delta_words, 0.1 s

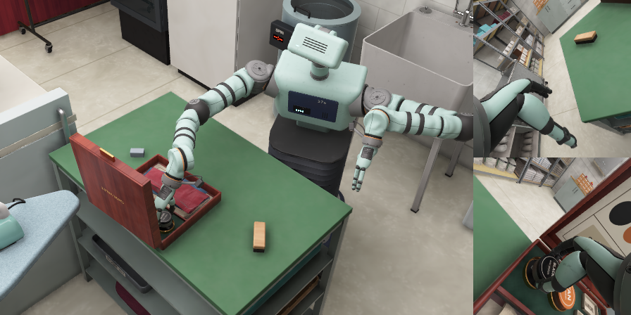R -181 1232 1070, 0 100 0, -63 0 -78, 45, tips 12 9 105, 18 66 105, 4 67 105. L 443 1163 1207, 0 100 1, 34 -1 94, 81, tips 13 11 103, 18 -89 104, 3 -90 105. Base. Camera 2100, 3 67 74, 100 -4 0

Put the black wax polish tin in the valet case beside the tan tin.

R right 1 down 3 near 1 close 15t500517498i499490498m501493499 L right 0 close 1t500500500i500500500m500500500 B500500500
